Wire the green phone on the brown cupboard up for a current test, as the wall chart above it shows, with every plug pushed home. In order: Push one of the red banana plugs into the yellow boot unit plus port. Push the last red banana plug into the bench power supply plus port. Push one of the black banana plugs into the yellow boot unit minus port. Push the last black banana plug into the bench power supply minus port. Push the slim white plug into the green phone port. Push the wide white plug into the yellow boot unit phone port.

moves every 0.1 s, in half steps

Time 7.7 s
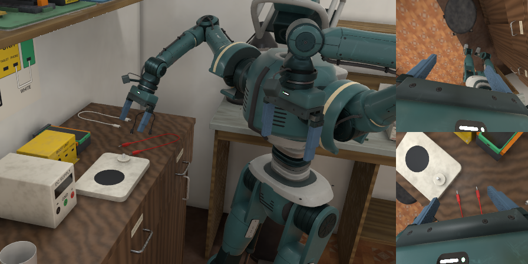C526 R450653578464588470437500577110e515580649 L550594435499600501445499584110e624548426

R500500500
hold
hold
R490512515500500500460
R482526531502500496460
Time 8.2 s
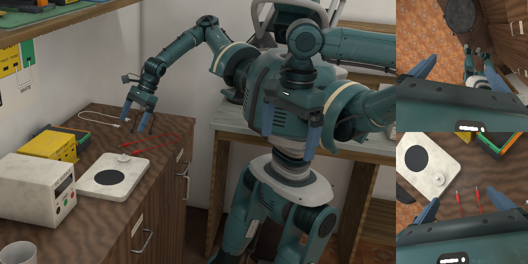C526 R449654579464588470437500577104e515580649 L550594435499600501445499584110e624548426

R480534539507502490460
R483538538513502484460
R485536533512500486460
R487530525508500493460
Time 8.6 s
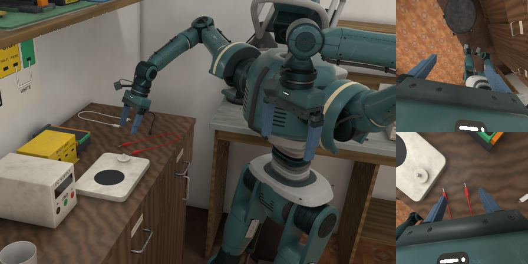C526 R445662587472593477437501578068e511582648 L550594435499600501445499584110e624548426

R493518514504500497460
R497506505501500498467
hold
R500498500
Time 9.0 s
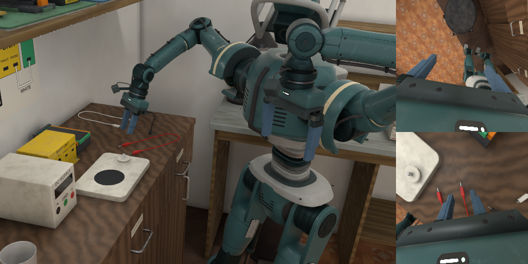C526 R444665588474594478437500578032e509582647 L550594435499600501445499584110e624548426

hold
hold
R499526497
R498552495502498501500
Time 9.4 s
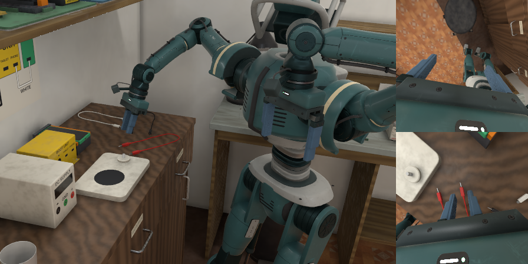C526 R444666588473594478437500578026e508583647 L550594435499600501445499584110e624548426

R498558495
R499548497500498500500
R500534500
R500522500
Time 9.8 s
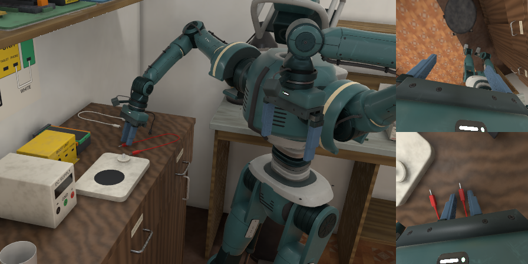C526 R444677587474594478436500577026e503586646 L550594435499600501445499584110e624548426

R500512500
hold
hold
R500502500500500500474
R500500500
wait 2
